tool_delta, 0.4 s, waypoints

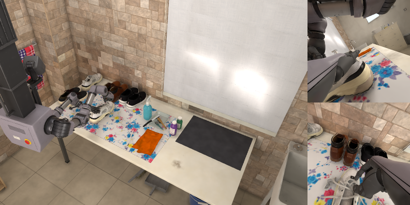R -398 1456 1761, -27 96 6, 66 14 74, 3, tips 14 33 124, 22 60 126, 5 44 74, -11 40 66, -27 38 60. L -531 1546 1639, 41 86 -29, -84 49 26, 33, tips 56 -104 75, 31 -149 90, 5 -153 102, -20 -145 97, -45 -127 79. Base. Camera 2333, 1 64 77, 100 -2 0

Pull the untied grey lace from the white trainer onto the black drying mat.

R500490538507500504499t500501500i500499500m500500500r500500500l500500500 L505508513493503499496t495498499i492504502m500500500r509516514l502499496 B500500500
